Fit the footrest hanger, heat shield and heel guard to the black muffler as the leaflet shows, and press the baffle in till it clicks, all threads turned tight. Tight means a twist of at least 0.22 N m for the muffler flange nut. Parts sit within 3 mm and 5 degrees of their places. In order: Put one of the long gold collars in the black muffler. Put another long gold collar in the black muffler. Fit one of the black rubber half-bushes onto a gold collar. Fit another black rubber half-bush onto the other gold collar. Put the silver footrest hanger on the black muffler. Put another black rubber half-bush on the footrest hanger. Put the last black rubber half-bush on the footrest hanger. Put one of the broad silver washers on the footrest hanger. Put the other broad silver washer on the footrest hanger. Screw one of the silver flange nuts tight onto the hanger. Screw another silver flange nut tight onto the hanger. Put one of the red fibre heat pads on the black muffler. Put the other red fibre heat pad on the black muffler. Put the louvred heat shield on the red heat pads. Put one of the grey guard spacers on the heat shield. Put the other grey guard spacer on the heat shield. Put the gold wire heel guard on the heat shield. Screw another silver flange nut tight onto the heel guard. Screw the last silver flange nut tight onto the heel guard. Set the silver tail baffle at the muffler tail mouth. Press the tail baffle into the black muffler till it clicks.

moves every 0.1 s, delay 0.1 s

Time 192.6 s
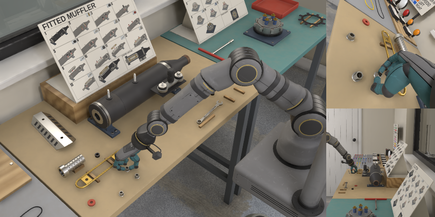C541 R469752462500600500401500488006t515525591i515549592m506537562e556656473

Rt500506498i501494497
Rm500500497
Rt501505499m500500497
Ri501495498
Rt501506498i501494498m500500497
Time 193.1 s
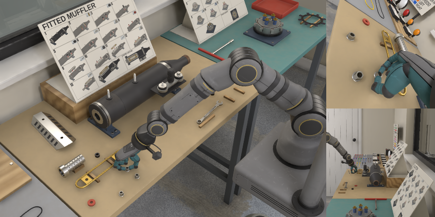C541 R469753463500600500401500488003t515527590i515548591m506537557e556656473

hold
hold
R502491504m500500498
R504483510500502500500
R510477525500506500500
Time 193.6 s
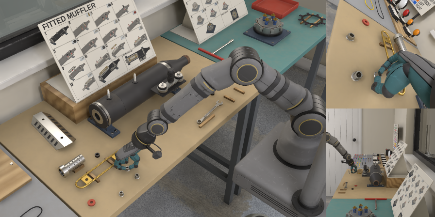C541 R470751463500600500401500488003t515527590i515547592m506537554e556656473

R516477541500510500500
R520478551500512499500
R521478555500513499500
R521478556500514500500
R521478556500514500500
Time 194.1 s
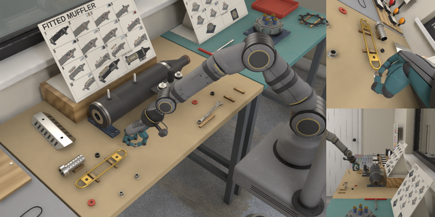C541 R477741482500600500400500504003t515527590i515547592m506537554e565648478

R522478556500514500500
R522478556500513499500
R522478556500513500500
R521479556500514500500
R521479556500514500500
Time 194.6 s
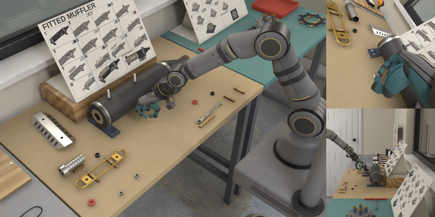C541 R487731507500600500403500526003t515527590i515547592m506537554e574642483

R521479556500514499500
R522478556500514500500
R522479554500513500500
R519481549500512500500
R516485541500510499500
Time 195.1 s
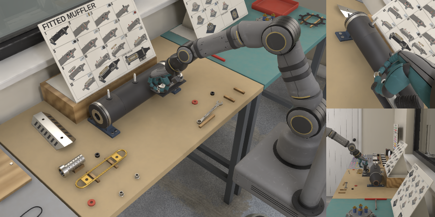C541 R497722532500600499411500546003t515527590i515547592m506537554e581639486

R509490525
R505495512
hold
hold
hold
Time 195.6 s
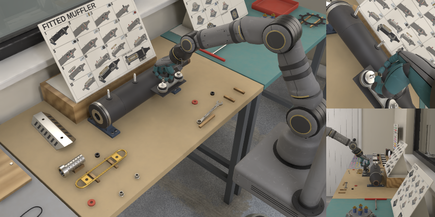C541 R500719541501600499415501552003t515527590i515547592m506537554e582640488

hold
hold
R499500500
hold
hold
R500500500
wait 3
R500500501
R500501502
R500503503500501501500
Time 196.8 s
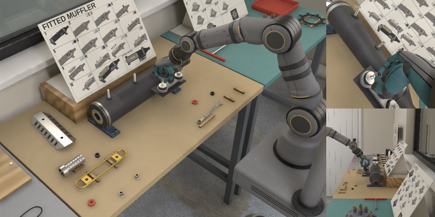C541 R500719540501600499414501552003t515527590i515547592m506537554e582640488

R500505502
R500506501
R500507501
R500507500
R501507500
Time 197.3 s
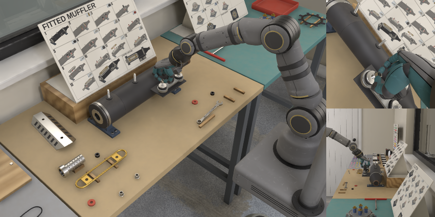C541 R499721541500600500415500553003t515527590i515547592m506537554e581640489

R501506500
hold
R500502501
R500500501
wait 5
R501501499505500496500t500505498m500501499
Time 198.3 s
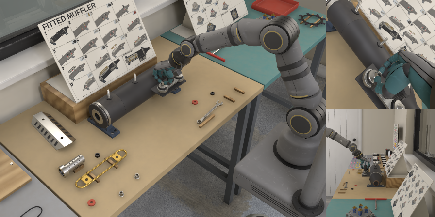C541 R499723541500600500415500553003t515527590i516547591m506537554e580641489

R502502497511500493500t500502499i500498499m500500499
R502502497514499491500t500499500i500501500m500499500
R502502499515499491500t500498500i500501500m500499501
R503502507515500491500t500497500i500501500
R503502514514500491500t500497500i500502500
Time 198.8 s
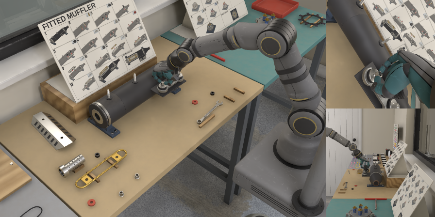C541 R500723541508599514415500552004t515526590i515549591m506537553e577640482

R501501510510500493500i499503501
R496500500t500500501i499505501m500500502
R492499491t500501500m500500505
R489500489m500500505
R487500488m500500505
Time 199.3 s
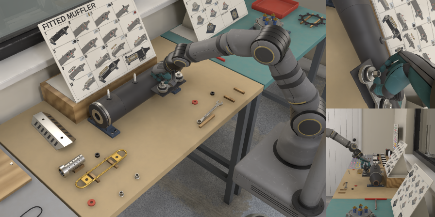C541 R500723543517595527415500552009t514523591i515553591m506536556e572642477

R487500487t503502499
R495500486
R506500489t505505497
R514500497t501502499
R513500505m500500501
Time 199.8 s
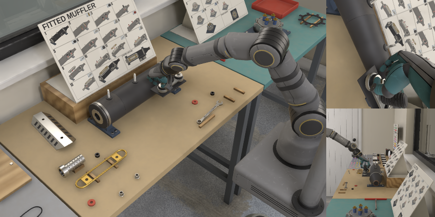C541 R497723537517595528415500552008t515525590i515554592m506536561e571642474

R512500511
R513500512t499500500
R516500514
R515501514i500497500
R501501514i501495499
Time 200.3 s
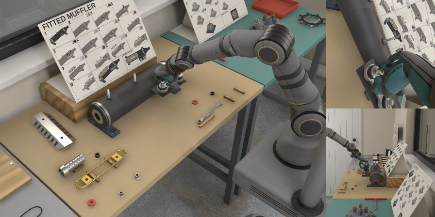C541 R503723541517595528414500552009t515525590i514558592m506536561e574640475

R487501513m500500501
R483501506
R487500497i500501500
R490499489i500501500
R491499487
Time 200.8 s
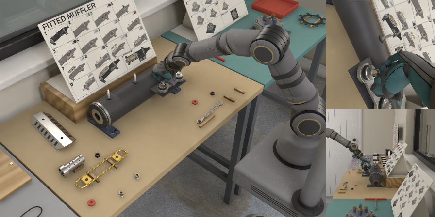C541 R500723544517595527415501552007t515525590i515553591m506536562e572642478

R488500487t502500500
R488500486
R495500485t507502498
R505500486t508504497
R512500497
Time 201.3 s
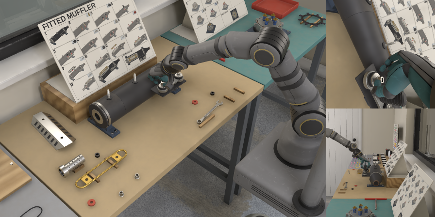C541 R497723538517595527415500552010t513522592i515554592m506536562e571642475

R514499505t500501500
R512500511t498500500
R513500512
R515501513t499500500
R514501514i500497500
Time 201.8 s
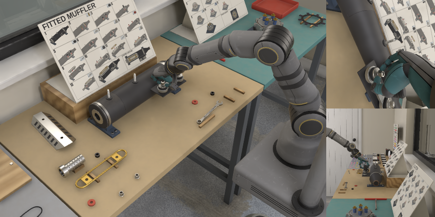C541 R501723539516595528414500552009t515525590i515556592m506536562e574640475

R502502514i500495500
R488501513
R484500506i500499500
R487500497i500501500
R490499490
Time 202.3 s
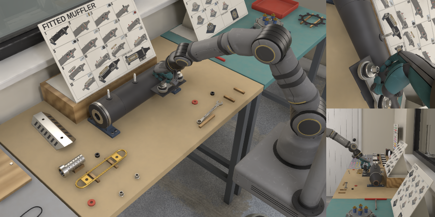C541 R501723545517595527415501552007t515525590i515553591m506536562e572642478

R490500487
R488500486
R488500486
R495500485t507503498
R505500487
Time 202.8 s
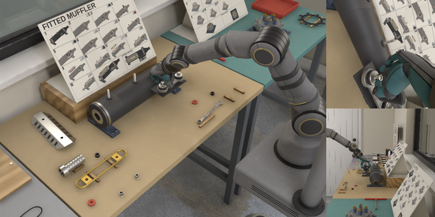C541 R498723540517595527415501552011t509522593i515554592m506536562e571643476

R512500497
R513499506t500501500
R512499511t499500500
R513500512
R515501512t499499500
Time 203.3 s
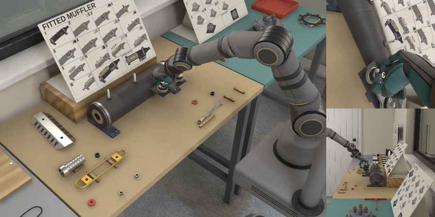C541 R501723539517595528414500552007t516526590i515555592m506536562e573641475

R514502513
R502502514i500496500
R488501513
R484500506i500499500
R487500497
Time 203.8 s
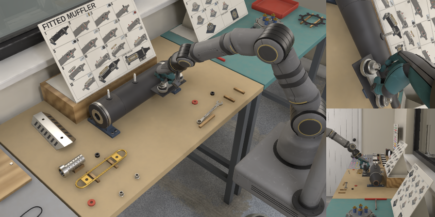C541 R503723544517595527415500552008t515525590i515553591m506536562e573641478

R490499490i500501500
R491499488
R488499487
R486500487t504502499
R488500489
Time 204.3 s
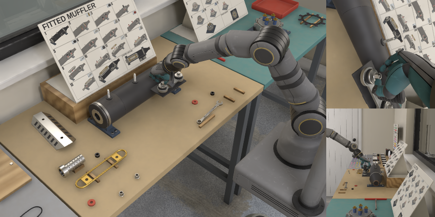C541 R499723542517595527415501552010t510523592i515554592m506536562e571643477

Rt507505497
Rt503504498
Rt500501499
Rt499500500
hold
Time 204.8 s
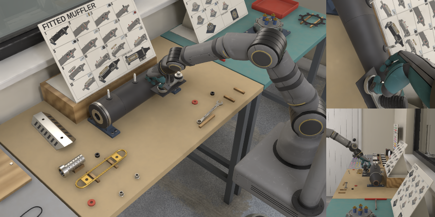C541 R495723539517595527415500552007t516526590i515554592m506536562e570643475

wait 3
R500500502
hold
hold
R501499500
hold
R505499498
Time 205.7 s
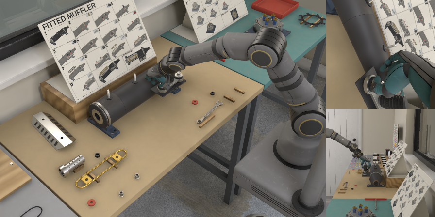C541 R495723539517595527415500552007t515525590i515554592m506536562e570643476

R511499493
R515499494
R514499501
R512500509
R512500512
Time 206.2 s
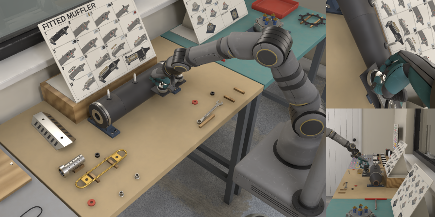C541 R500723537517595528415500552007t515525590i515554592m506536562e573641474

R514500512
R516501512i500498500
R509502514i500496500
R494502515i500495500
R484500510i500498500
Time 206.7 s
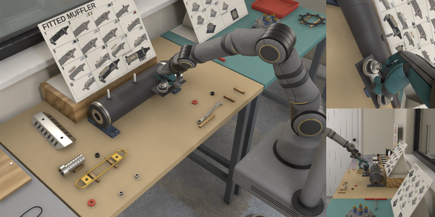C541 R505723542517595527415500552008t515525590i515555592m506536562e575640476

R484499501i500501500
R489499492i500501500
R491499488
R489500486t501500500
R487499486500500501500
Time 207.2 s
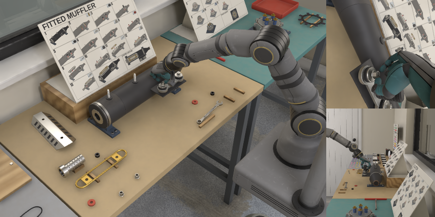C541 R499723543518595527415501552009t512524591i515554592m506536562e571642477

R491499486t505502498
R501500486t507504497
R511501492t504504497
R514499501t500501500
R512499508
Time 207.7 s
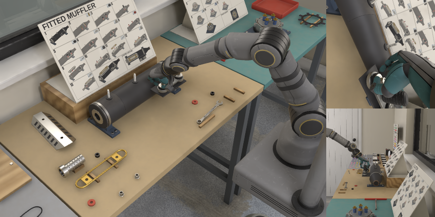C541 R498723537517595528415500552008t516525590i515554592m506536562e572641474

R512500512
R514500512
R517500514
R509502514i500496499
R494502515
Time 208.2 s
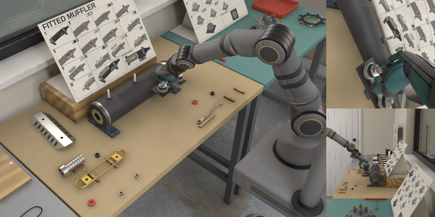C541 R503723541516595528415500552009t515525591i514557592m506536562e575640475

R484500510
R485499501i500500501
R489499493i500501500
R491500488
R489500487
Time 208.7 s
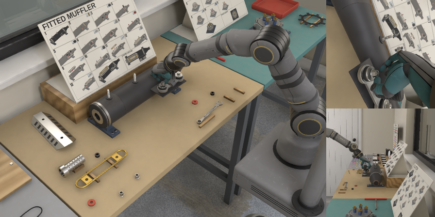C541 R500723544517595527415500552008t514525591i515554592m506536562e572642478

R487499486
R491499486t505503498
R501500485t506505496
R511501492t503504497
R514499502t500501499
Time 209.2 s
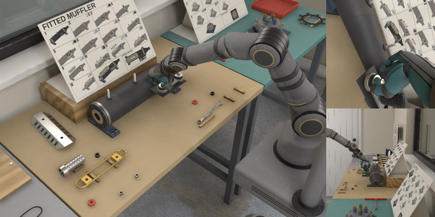C541 R497723538517595527415500552008t515525591i515554591m506536562e571642475

R512499509t499499501
R512500512t499499501
R514500511
R516500513i500498500
R509501514i500496500
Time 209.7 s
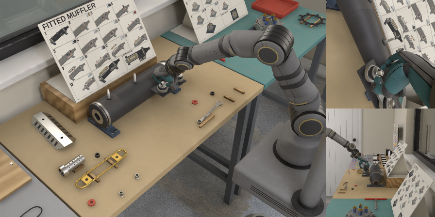C541 R502723540516595528415500552009t515525591i515557592m506536562e574640475

R494501514i500495500
R484501510i500498500
R484500501i500500499
R489499493i500501500
R491499488
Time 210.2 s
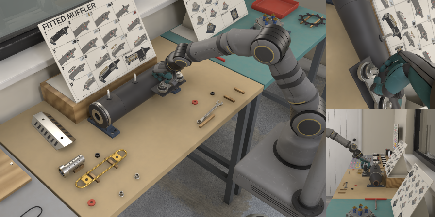C541 R500723544517595527415500552007t515525591i515553592m506536562e572642478

R489499487
R487499487
R491499486t504503498
R501499485t506505497
R510500492t504505496
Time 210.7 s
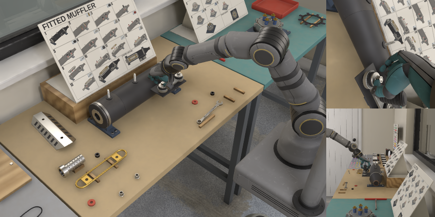C541 R497723539517595527415500552011t512521593i515554592m506536562e570643475

R514500502t501501499
R512500509t499500500
R512500512
R514500511
R516500512
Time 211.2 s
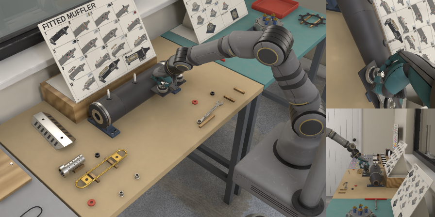C541 R501723539516595528415500552008t515526590i515555592m506536562e573641475

R508501509t500499500i500497499
R493501501i500496499
R485500495
R488500495i500499500
hold
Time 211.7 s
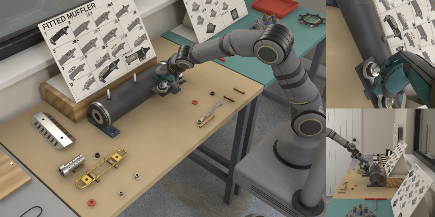C541 R502723541517595527415500552008t515525590i515554592m506536562e573641476

Ri500501500
hold
hold
R502499510
R502499517i500499500
R500500512
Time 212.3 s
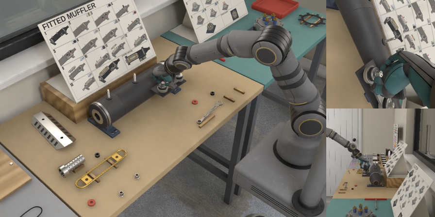C541 R500723541517595528415500552008t515525590i515554592m506536562e572641476

R496500500
R492500491
R489500489
R487500488
R487500487t502502500
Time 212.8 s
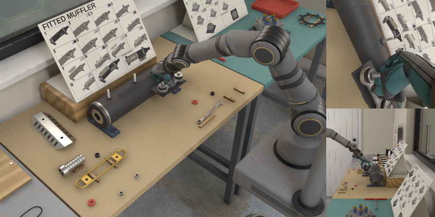C541 R499723542517595527415500552009t513523591i515554592m506536562e571642477

R495500486t504503499
R506500489t504505498
R514499497t501502499
R514499505t500500499
R512500511t499499500
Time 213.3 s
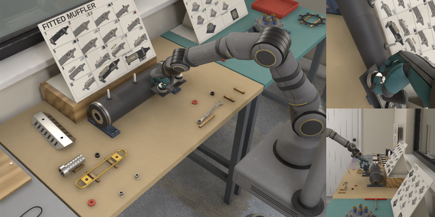C541 R499723537517595528415500552007t515526590i515554592m506536562e572641474

R513501512
R515501513
R514501513
R502501514
R488500513
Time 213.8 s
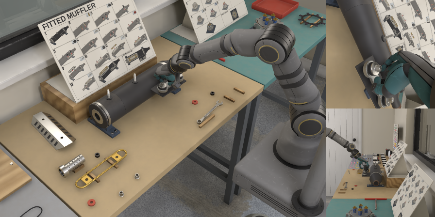C541 R504723542517595527415500552008t515525590i514555592m506536562e575640476

R483500506
R487500497
R490499490
R491499488
R488499486
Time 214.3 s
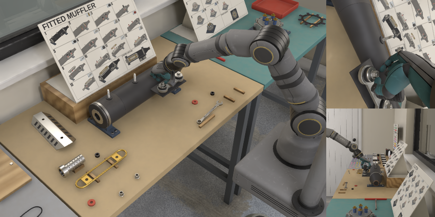C541 R499723543517595527415500552008t513525591i515554592m506536562e571642478

R487499485t505501499
R495500485
R506501489t505504498
R514500497t501502499
R514499505t499500500
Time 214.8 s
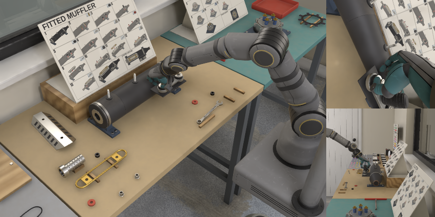C541 R497723537517595527415500552008t516525590i515554592m506536562e571642474

R512499511
R513500512
R515500513
R514501513
R502501514
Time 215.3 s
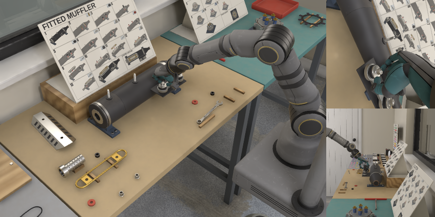C541 R503723540516595528415500552009t515525590i514557592m506536562e574640475

R488500513
R483500506
R486500497
R490499490
R491499488
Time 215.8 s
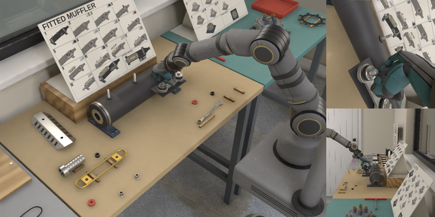C541 R500723544517595527415500552008t514525590i515554592m506536562e572642478

R488499486
R488500486t503502499
R496500486t505503498
R507500490t504504498
R514499497t501501499
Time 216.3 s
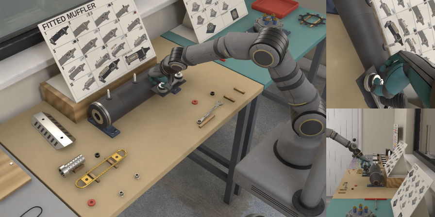C541 R496723538517595528415500552009t514524591i515554592m506536562e570643475

R513499505t499500500
R512500511
R513501512
R515501513
R514500513
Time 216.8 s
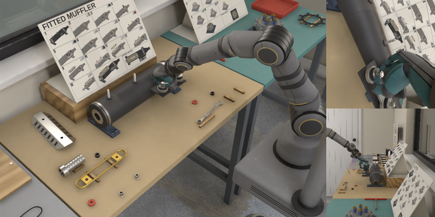C541 R501723539516595528415500552009t515525590i515556592m506536562e573640475

R502500514
R488500513
R483501506
R487500497
R490499490
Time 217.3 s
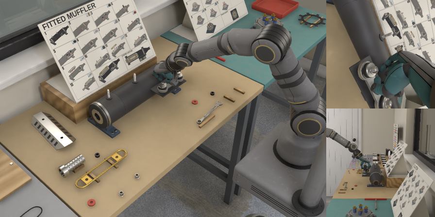C541 R501723545517595527415500552008t515525590i515554592m506536562e572642478

R491499488
R488499487
R488499488t503502499
R497500494t505503499
R509500503t505504498
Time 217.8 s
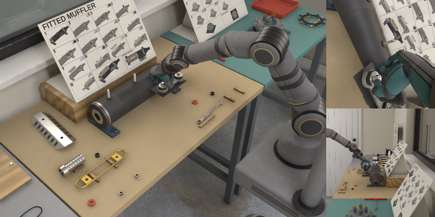C541 R498723540517595527415500552011t512522592i515554592m506536562e570643476

R514500506t501502499
hold
R504500502
hold
Rt499499500
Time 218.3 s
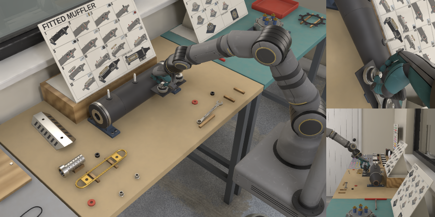C541 R500723541517595527415500552007t515526590i515554592m506536562e572641476

R501499502
R502499510
R503500516
R500500510
R496500500
R491500491
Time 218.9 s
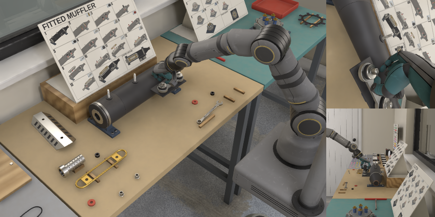C541 R501723544517595527415500552008t515525590i515554592m506536562e572642478

R489500489
R488500488t501501500
R488499487
R495500486t505503499
R507500489t504504498
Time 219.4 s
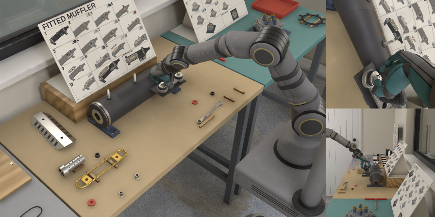C541 R497723540517595527415500552011t512522592i515554592m506536562e570643476

R514500497t501502499
R513499505t499500500
R512499511
R513500512
R516500513
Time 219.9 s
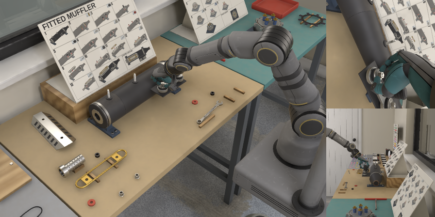C541 R500723538516595528415500552008t515525591i515554592m506536562e573641475

R513500513
R501500514
R487500513
R484500506
R487500497
